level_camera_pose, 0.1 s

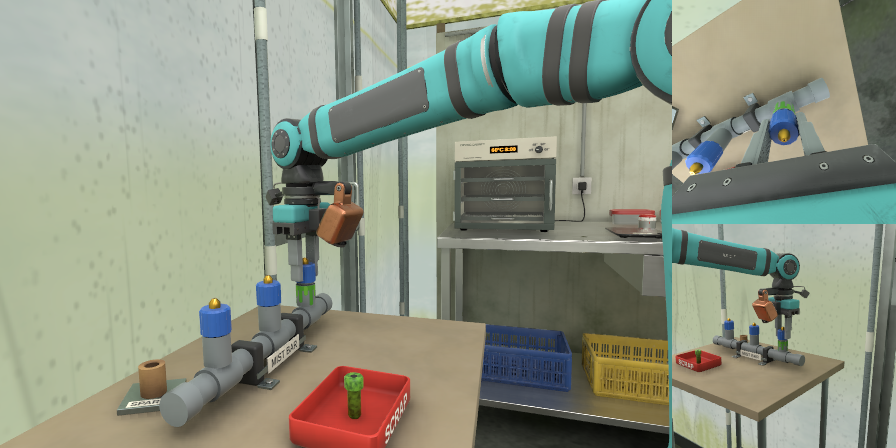R -60 163 759, 0 100 0, 54 0 84, 35. Camera 277, 0 10 99, 100 3 0
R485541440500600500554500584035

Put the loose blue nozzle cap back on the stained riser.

R485541440500600500553500585046
